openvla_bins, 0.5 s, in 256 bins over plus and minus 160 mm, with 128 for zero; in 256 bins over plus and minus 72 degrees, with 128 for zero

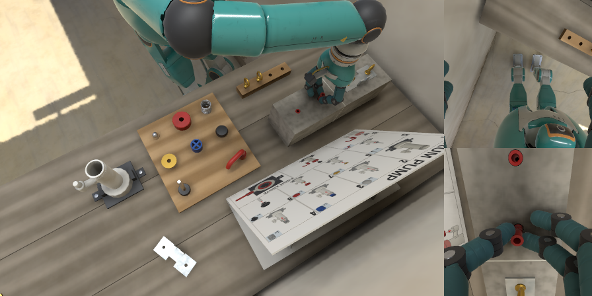R 251 -133 697, 1 38 92, -52 -79 33, 9, tips 0 -11 144, 12 20 147, -12 9 145. L 278 -471 595, 1 36 93, -61 75 -28, 126, tips 0 75 145, 12 -74 147, -12 -74 147. Camera 1568, -1 -36 -93

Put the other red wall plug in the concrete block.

128 128 128 128 128 128 32 128 122 129 128 131 128 128 134 129 128 128 128 128 128 128 255 128 128 128 128 128 128 128 128 128
